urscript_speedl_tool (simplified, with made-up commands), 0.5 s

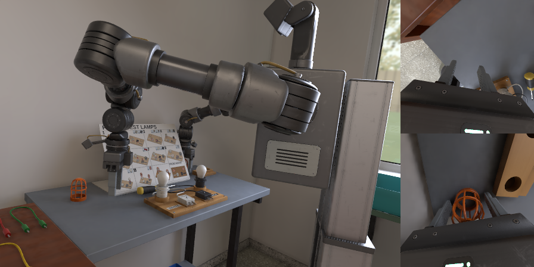R -63 387 1448, 0 100 0, 91 0 -42, 76. L -232 287 789, 0 100 0, -3 0 100, 50. Base. Camera 403, 1 12 99, 100 -9 0

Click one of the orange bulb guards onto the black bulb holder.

right: speedl(in_tool([0.000, 0.000, 0.002, 0.00, 0.00, 0.00]), a=5)
right: rq_move(210)
left: speedl(in_tool([0.000, 0.000, 0.000, 0.00, 0.00, 0.00]), a=5)
left: rq_move(139)
set_base([0.000, 0.000, 0.000])
